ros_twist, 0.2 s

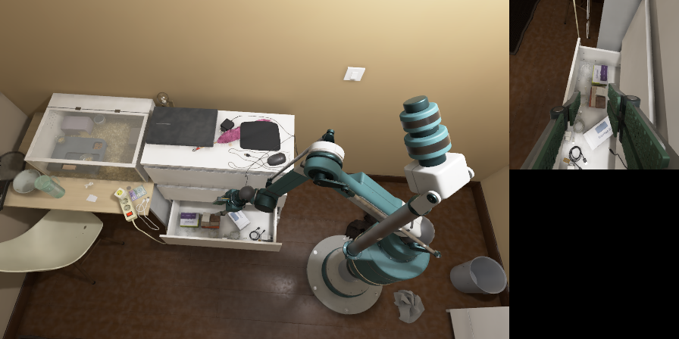R 207 901 727, 0 55 -83, 99 11 7, 52. Camera -350 680 2437, 43 2 -90, 7 -100 1

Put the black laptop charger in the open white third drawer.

twist: {linear: {x: 0.000, y: 0.033, z: 0.240}, angular: {x: 0.47, y: 0.12, z: -0.07}}
gripper: {position: 0.052}
